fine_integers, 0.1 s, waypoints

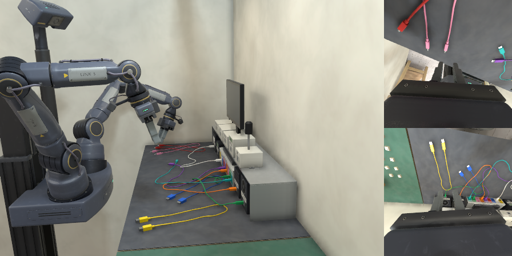R 397 -307 275, 30 6 -95, -21 98 0, 24. L 384 411 83, -42 -25 -87, 51 -86 0, 24. Base. Camera 447 -1293 521, 7 97 -22, 100 -8 -4
39748,-30700,27520,-2933,28163,479,2373,38408,41140,8345,28090,7740,-7414,2385,0,0,0

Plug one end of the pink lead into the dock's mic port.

39724,-30787,27498,-2889,28118,493,2373,38267,42100,5358,28783,5956,-7805,2385,1,0,0
